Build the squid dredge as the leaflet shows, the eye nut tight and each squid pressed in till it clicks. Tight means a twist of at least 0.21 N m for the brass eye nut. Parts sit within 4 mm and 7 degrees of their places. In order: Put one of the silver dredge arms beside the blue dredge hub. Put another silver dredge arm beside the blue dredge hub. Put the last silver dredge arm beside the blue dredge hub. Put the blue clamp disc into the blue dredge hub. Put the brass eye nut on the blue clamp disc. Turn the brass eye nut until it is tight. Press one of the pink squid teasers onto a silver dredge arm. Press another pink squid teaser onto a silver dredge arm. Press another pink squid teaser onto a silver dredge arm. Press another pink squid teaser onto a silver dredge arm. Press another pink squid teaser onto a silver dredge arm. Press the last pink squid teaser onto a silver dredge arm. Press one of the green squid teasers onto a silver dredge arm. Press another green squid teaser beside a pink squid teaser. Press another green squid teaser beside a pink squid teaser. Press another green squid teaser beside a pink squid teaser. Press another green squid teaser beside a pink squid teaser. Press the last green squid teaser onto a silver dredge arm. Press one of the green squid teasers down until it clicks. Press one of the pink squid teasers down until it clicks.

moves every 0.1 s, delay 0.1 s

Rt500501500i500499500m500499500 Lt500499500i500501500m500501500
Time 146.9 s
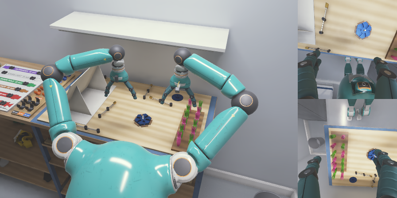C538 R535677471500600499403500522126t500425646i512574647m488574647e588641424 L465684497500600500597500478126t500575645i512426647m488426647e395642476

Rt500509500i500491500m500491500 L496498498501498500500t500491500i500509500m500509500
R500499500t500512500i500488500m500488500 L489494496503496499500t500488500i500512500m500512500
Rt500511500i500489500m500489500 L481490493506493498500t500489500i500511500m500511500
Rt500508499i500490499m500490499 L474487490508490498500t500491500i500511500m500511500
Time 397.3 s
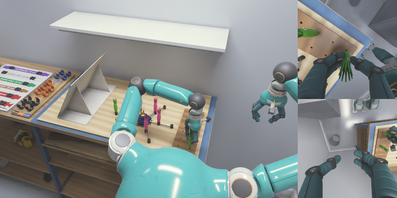C538 R616665429506599514408500539031t500475645i512524647m488523647e650647369 L552720455500600500520500402010t500514644i512488646m488486646e487669492

L468479509501498501500
L452489513501496501500e448494502
L443497516500495501500e438499499
L442500516500496501500t500471484i500525488m500524488e435502494
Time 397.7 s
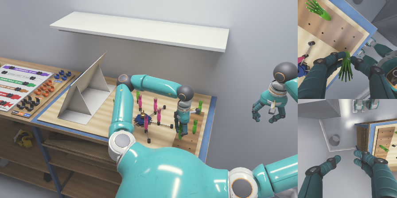C538 R616665429505599514408499538031t500475645i512524647m488523647e650647369 L536712460500600501524501403010t500514644i512488646m488486646e473664492

L442501516500496502500t500468480i500527485m500527486e434503488
L444502515500496502500t500465477i500530483m500530484
R500500500 L451505514501496502500t500463476i500531482m500531483
L459508511501497502500t500464476
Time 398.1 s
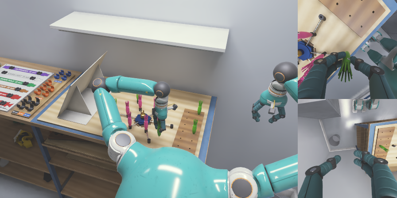C538 R616665429505599514408499538031t500475645i512524647m488523647e650647369 L511713466498600501530502405009t500514644i512489646m488486646e444666487

L473512508500498501500m500531482
L486515504
L495511502
hold
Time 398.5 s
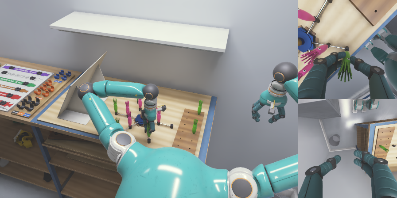C538 R616665429506599514408500539031t500475645i512524647m488523647e650647369 L501719469497600501533502406009t500513644i512489646m488486646e429669480

L500500500
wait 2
L500501500
L501503500
L501505500
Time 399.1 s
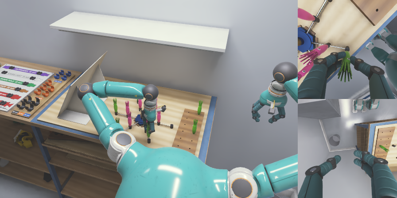C538 R616665429506599514408500539031t500475645i512524647m488523647e650647369 L501719469497600502533502405009t500513644i512489646m488486646e429669480

L501506500
L500506500
L500506500
L500505500
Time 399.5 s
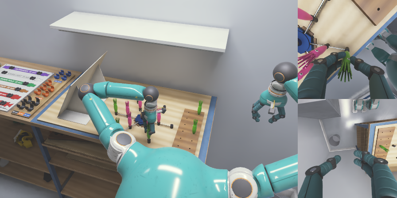C538 R616665429506599514408500539031t500475645i512524647m488523647e650647369 L501721469497600502533502405009t500513644i512489646m488486646e429670480

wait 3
L500500500
hold
L500502500
L500504500
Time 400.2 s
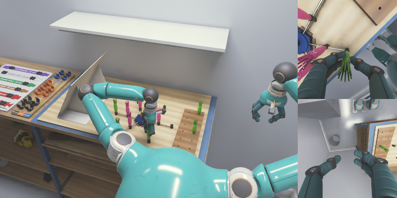C538 R616665429506599514408500539031t500475645i512524647m488523647e650647369 L501723469497600502533502406009t500513644i512489646m488486646e429670480

L500505500
L499505500
L499506500
L500509500
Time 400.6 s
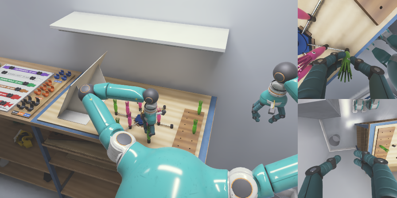C538 R616665429506599514408500539031t500475645i512524647m488523647e650647369 L501724469497600502533503406009t500513644i512489646m488486646e429671480

L500511500
L499513500t500464476m500531484
L499515500
L500500501500500500500
